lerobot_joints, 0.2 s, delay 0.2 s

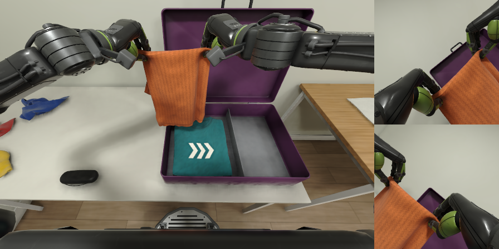R joints 118 45 -103 121 33 -49 84, 542 -58 482, 60 26 -76, 69 32 65, 1, tips 21 31 123, 22 49 125, 3 45 124, -12 47 121, -28 49 109. L joints 86 55 -67 124 39 -56 58, 540 122 471, 59 -24 -77, -72 28 -64, 4, tips 13 -28 123, 21 -47 125, 5 -47 126, -13 -48 122, -28 -49 110. Torso joints 473. Base. Head 0 52. Camera 99 -2 675, 61 0 -79, 0 -100 0
{"right_j1.pos": 117.5, "right_j2.pos": 44.7, "right_j3.pos": -103.2, "right_j4.pos": 120.8, "right_j5.pos": 32.8, "right_j6.pos": -49.1, "right_j7.pos": 83.5, "right_grip.pos": 1, "right_thumb_x.pos": 21.3, "right_thumb_y.pos": 31.1, "right_thumb_z.pos": 123.2, "right_index_x.pos": 21.6, "right_index_y.pos": 49.5, "right_index_z.pos": 125.4, "right_middle_x.pos": 3.1, "right_middle_y.pos": 44.8, "right_middle_z.pos": 124.3, "right_ring_x.pos": -12.5, "right_ring_y.pos": 46.9, "right_ring_z.pos": 121.4, "right_little_x.pos": -28.0, "right_little_y.pos": 48.8, "right_little_z.pos": 109.4, "left_j1.pos": 86.1, "left_j2.pos": 55.0, "left_j3.pos": -67.3, "left_j4.pos": 123.7, "left_j5.pos": 39.1, "left_j6.pos": -56.4, "left_j7.pos": 58.4, "left_grip.pos": 4, "left_thumb_x.pos": 12.6, "left_thumb_y.pos": -28.3, "left_thumb_z.pos": 123.2, "left_index_x.pos": 20.7, "left_index_y.pos": -47.1, "left_index_z.pos": 124.5, "left_middle_x.pos": 5.2, "left_middle_y.pos": -47.4, "left_middle_z.pos": 125.8, "left_ring_x.pos": -12.8, "left_ring_y.pos": -48.2, "left_ring_z.pos": 122.3, "left_little_x.pos": -28.0, "left_little_y.pos": -48.8, "left_little_z.pos": 109.7, "t1.pos": 473.3, "forward.pos": 0.0, "left.pos": 0.0, "turn_left.pos": 0.0, "pan.pos": 0.1, "tilt.pos": 51.9}

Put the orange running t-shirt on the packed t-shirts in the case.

{"right_j1.pos": 117.6, "right_j2.pos": 44.4, "right_j3.pos": -103.2, "right_j4.pos": 120.8, "right_j5.pos": 32.9, "right_j6.pos": -49.2, "right_j7.pos": 83.5, "right_grip.pos": 0, "right_thumb_x.pos": 19.8, "right_thumb_y.pos": 64.9, "right_thumb_z.pos": 107.1, "right_index_x.pos": 18.4, "right_index_y.pos": 26.5, "right_index_z.pos": 113.8, "right_middle_x.pos": 5.3, "right_middle_y.pos": 36.5, "right_middle_z.pos": 119.2, "right_ring_x.pos": -12.5, "right_ring_y.pos": 46.8, "right_ring_z.pos": 121.4, "right_little_x.pos": -27.5, "right_little_y.pos": 49.6, "right_little_z.pos": 109.4, "left_j1.pos": 86.0, "left_j2.pos": 55.4, "left_j3.pos": -67.2, "left_j4.pos": 123.7, "left_j5.pos": 39.3, "left_j6.pos": -56.0, "left_j7.pos": 58.2, "left_grip.pos": 0, "left_thumb_x.pos": 19.6, "left_thumb_y.pos": -64.9, "left_thumb_z.pos": 107.1, "left_index_x.pos": 18.6, "left_index_y.pos": -26.7, "left_index_z.pos": 113.5, "left_middle_x.pos": 5.1, "left_middle_y.pos": -36.0, "left_middle_z.pos": 118.6, "left_ring_x.pos": -12.4, "left_ring_y.pos": -47.2, "left_ring_z.pos": 121.6, "left_little_x.pos": -27.9, "left_little_y.pos": -48.8, "left_little_z.pos": 109.7, "t1.pos": 473.3, "forward.pos": -6.6, "left.pos": -57.7, "turn_left.pos": 0.3, "pan.pos": -0.1, "tilt.pos": 52.0}
